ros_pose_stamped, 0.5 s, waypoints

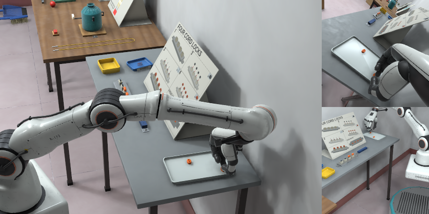R 629 -324 34, 0 1 -100, 25 97 0, 20, tips 24 44 155, 26 89 157, 6 81 178, -14 57 94, -30 55 85. Base. Camera -268 -1226 1077, 49 68 -55, 82 -58 1
pose: {position: {x: 0.6292, y: -0.3239, z: 0.0337}, orientation: {x: -0.126, y: -0.992, z: -0.002, w: 0.002}}
gripper: {position: 0.0196}
thumb: {thumb_x: 0.0240, thumb_y: 0.0442, thumb_z: 0.1548}
index: {index_x: 0.0256, index_y: 0.0890, index_z: 0.1565}
middle: {middle_x: 0.0060, middle_y: 0.0812, middle_z: 0.1785}
ring: {ring_x: -0.0136, ring_y: 0.0573, ring_z: 0.0942}
little: {little_x: -0.0302, little_y: 0.0555, little_z: 0.0846}
base: {forward: 0.0000, left: 0.0000, turn_left: 0.000}

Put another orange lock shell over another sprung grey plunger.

pose: {position: {x: 0.6280, y: -0.3184, z: 0.0325}, orientation: {x: -0.122, y: -0.993, z: 0.000, w: 0.000}}
gripper: {position: 0.0205}
thumb: {thumb_x: 0.0245, thumb_y: 0.0439, thumb_z: 0.1548}
index: {index_x: 0.0246, index_y: 0.0892, index_z: 0.1565}
middle: {middle_x: 0.0054, middle_y: 0.0819, middle_z: 0.1778}
ring: {ring_x: -0.0137, ring_y: 0.0574, ring_z: 0.0944}
little: {little_x: -0.0299, little_y: 0.0555, little_z: 0.0848}
